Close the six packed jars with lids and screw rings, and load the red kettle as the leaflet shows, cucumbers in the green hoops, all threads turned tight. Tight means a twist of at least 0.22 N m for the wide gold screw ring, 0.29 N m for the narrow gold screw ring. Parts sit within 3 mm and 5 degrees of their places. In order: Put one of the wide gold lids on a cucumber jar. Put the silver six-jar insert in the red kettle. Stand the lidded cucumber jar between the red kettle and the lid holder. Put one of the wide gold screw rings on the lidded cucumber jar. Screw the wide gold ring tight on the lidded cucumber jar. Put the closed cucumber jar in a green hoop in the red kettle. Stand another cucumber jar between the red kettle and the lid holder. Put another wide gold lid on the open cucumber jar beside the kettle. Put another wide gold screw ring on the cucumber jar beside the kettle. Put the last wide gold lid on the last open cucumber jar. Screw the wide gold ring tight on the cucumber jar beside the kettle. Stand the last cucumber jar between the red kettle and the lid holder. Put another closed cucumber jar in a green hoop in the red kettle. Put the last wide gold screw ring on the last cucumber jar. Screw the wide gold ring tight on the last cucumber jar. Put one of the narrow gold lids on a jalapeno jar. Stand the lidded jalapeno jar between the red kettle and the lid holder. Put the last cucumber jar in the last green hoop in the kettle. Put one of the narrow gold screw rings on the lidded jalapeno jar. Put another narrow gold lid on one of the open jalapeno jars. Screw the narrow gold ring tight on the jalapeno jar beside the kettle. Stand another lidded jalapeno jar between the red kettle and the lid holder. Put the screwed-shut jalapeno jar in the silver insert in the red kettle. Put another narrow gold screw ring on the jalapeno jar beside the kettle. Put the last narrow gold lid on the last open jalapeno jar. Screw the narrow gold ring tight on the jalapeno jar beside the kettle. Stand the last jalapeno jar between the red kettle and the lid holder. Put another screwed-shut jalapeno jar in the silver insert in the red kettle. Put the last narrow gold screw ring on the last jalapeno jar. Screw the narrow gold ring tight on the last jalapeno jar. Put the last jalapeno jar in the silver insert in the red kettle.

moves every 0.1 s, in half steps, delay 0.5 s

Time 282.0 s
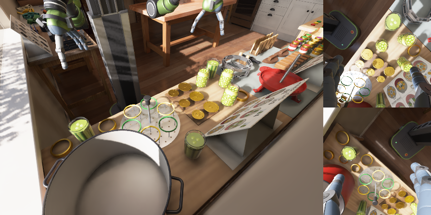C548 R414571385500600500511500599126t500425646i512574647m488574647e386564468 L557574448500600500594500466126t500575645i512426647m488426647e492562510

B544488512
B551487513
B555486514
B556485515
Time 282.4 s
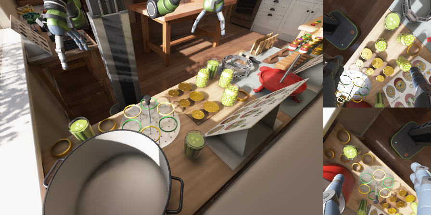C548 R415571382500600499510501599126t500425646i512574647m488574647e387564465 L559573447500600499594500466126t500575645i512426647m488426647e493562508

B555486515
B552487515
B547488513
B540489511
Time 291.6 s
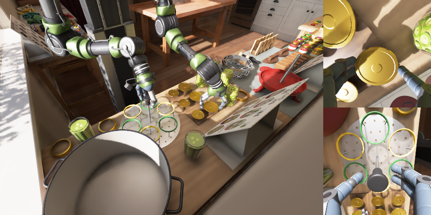C548 R483619367499600500440500580052t500465646i512534647m488534647e392569411 L567652390499600500598501481081t500549646i512451647m488451647e506572463

Rt500505500i500495500m500495500
Rt500505500i500495500m500495500
Rt500505500i500495500m500495500
Rt500505500i500495500m500495500
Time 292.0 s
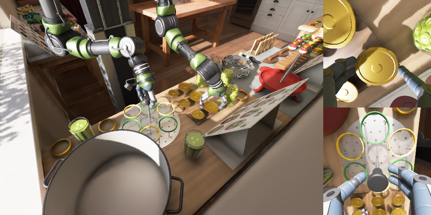C548 R483619367499600500440500580042t500470646i512529647m488529647e392569411 L567652390499600500598501481081t500549646i512451647m488451647e506572463

Rt500505500i500495500m500495500
Rt500505500i500495500m500495500
Rt500505500i500495500m500495500
Rt500501500i500495500m500495500
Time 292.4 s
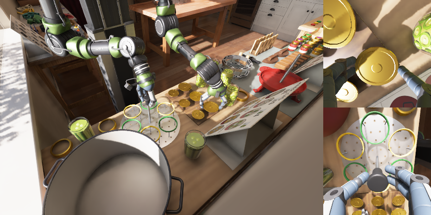C548 R483619367499600500440500580029t500477646i512523647m488523647e392569411 L567652390499600500598501481081t500549646i512451647m488451647e506572463

Rt500499500i500495500m500495500
Ri500499500m500498500
Rt500513495i500492497m500493497
Rt500524489i500485493m500485493
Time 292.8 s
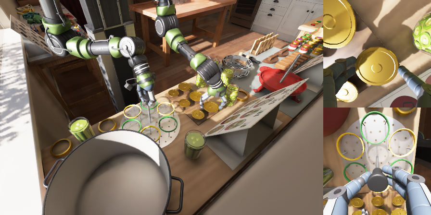C548 R483619367499600500440500580018t500482646i512517647m488517647e392569411 L567652390499600500598501481081t500549646i512451647m488451647e506572463

Rt500531483i500479489m500479489
Rt500529484i500479490m500480490
hold
R498498503t500527485
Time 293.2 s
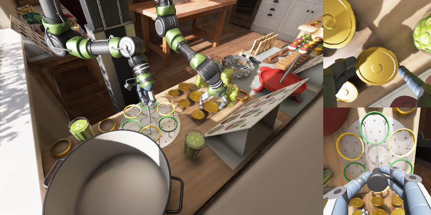C548 R483619368499600500440500580016t500481646i512514647m488514647e391569411 L567652390499600500598501481081t500549646i512451647m488451647e506572463

hold
hold
hold
R499492502
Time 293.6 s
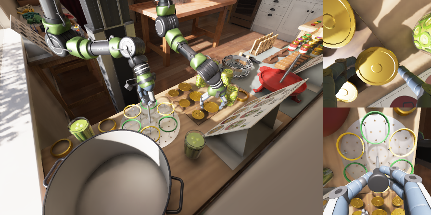C548 R483619367499600500440499580010t500485644i512513646m488513646e392569411 L567652390499600500598501481081t500549646i512451647m488451647e506572463

R499480502
R499458502
R499432502
R499400502
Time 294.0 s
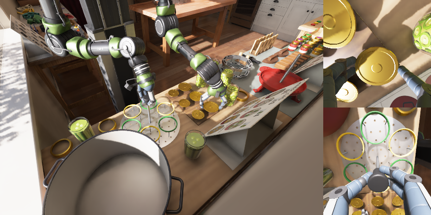C548 R483619367499600500440499580010t500485644i512513646m488513646e392569411 L567652390499600500598501481081t500549646i512451647m488451647e506572463

R499376502
R500358503
R502350501
R502354501
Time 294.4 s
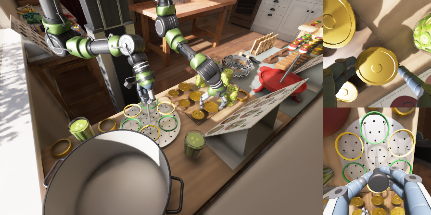C548 R482617367499600500440499580010t500485644i512513646m488513646e392569411 L567652390499600500598501481081t500549646i512451647m488451647e506572463

R501364498500500500500
R509378491500502500500
R518388478500506500500
R533398462500512500500t500526486i500478489m500480490
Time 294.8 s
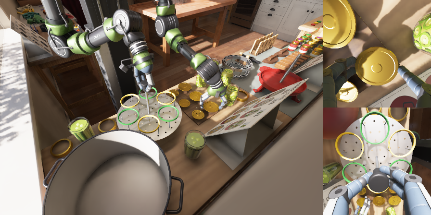C548 R482596367500600500440500580010t500486644i512513646m488513646e395570410 L567652390499600500598501481081t500549646i512451647m488451647e506572463

R545408444500518500500
R556418429500524500500
R561428416500528500500
R563440402500532500500
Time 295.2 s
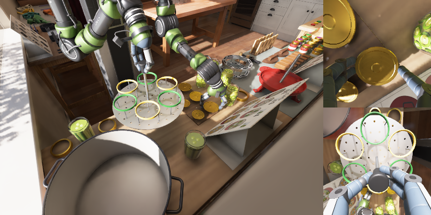C548 R483574366500600500441500581010t500486644i512513646m488513646e408572405 L567652390499600500598501481081t500549646i512451647m488451647e506572463

R561450388498534499500
R551460381497530500500
R539470380
R524478389498516499500
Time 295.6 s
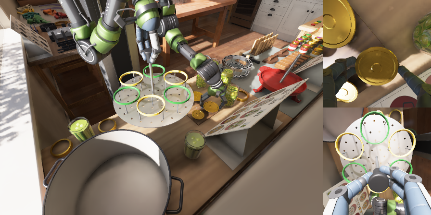C548 R492559356500600500450500587010t500485644i512513646m488513646e430570396 L567652390499600500598501481081t500549646i512451647m488451647e506572463

R510486401498526499500
R494490409498540499500
R481492410498548499500
R464492403498552499500
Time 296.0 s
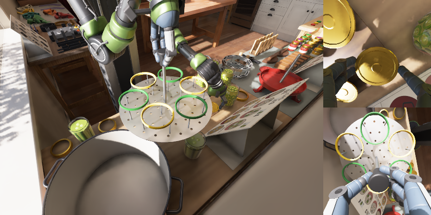C548 R502551337500600501467499594010t500485644i512513646m488513646e448563383 L567652390499600500598501481081t500549646i512451647m488451647e506572463

R444492396498552499500
R420494395497550500500
R402494400497544500500
R388500412499542502500 L499498502
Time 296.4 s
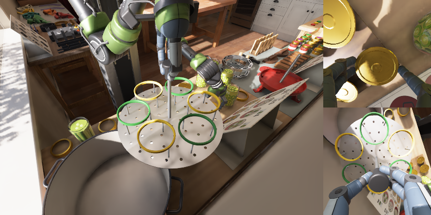C548 R504550319500600501484499599010t500485644i512513646m488513646e454557373 L567652390499600500598501481081t500549646i512451647m488451647e506572463

R383508423499542502500
R385518437499546502500
R394530448497548500500
R411542463498546499500
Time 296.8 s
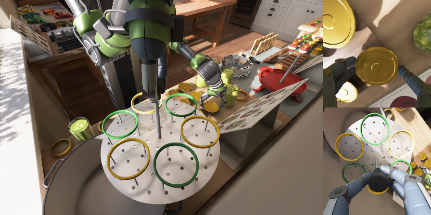C548 R494550301500600501514499599010t500485644i512513646m488513646e453554364 L567652390499600500598501481081t500549646i512451647m488451647e505572463

R430554474500542500500
R450556484499532502500
R471552492499520502500t500525487i500477488m500479490
R486536499
